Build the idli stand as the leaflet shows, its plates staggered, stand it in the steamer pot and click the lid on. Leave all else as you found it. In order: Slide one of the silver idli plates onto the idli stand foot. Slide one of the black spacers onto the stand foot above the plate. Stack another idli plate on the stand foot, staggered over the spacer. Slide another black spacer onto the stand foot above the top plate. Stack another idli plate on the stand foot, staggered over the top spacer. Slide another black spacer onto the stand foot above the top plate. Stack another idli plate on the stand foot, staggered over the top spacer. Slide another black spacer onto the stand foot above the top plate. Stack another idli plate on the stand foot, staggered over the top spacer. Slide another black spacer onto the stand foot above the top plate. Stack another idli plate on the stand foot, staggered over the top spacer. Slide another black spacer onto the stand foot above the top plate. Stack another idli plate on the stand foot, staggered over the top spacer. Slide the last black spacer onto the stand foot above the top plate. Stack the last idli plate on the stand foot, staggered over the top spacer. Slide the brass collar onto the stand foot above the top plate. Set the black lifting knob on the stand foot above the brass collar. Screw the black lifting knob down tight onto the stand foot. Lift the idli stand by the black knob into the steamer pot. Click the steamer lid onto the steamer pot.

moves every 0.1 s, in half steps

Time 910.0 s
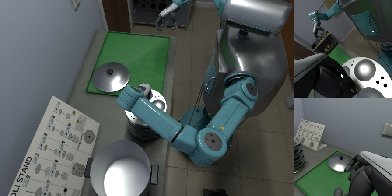C559 R523685461502584445400500497029t517517607i516577608m506544574e590667544 L496690355500600500473500404031t522477624i522429626m504434625e544652294

L502510499499498498500t494508500i500493500m500486500
L500510500499480498500t494505500
L498506501500456500500t496501500m500496500
L499502498500432500500i499500500m500500501
L499502498500416500500e554506463
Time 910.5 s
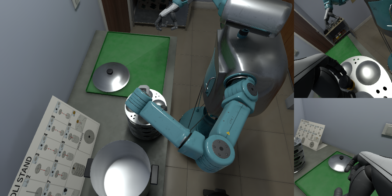C559 R523685461502584445400500497029t517517607i516577608m506544574e590667544 L496692355500600499510499401046t516484624i521423626m504422625e549654290

L500502500500408500500
L500502500500404500500
L500502500500404500500
L500502500501404502500
L500500500501402502500
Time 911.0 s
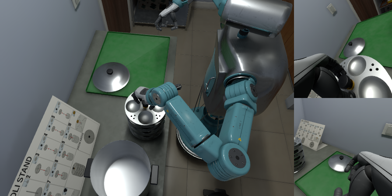C559 R523685461502584445400500497029t517517607i516577608m506544574e590667544 L496692355500600499583499444046t516483624i521423626m504423626e559656284

L500500500502402499500e488466513
L498498501500404500500
L500500500500404500500
L500500500501414502500
L500500500501428502500e462452545
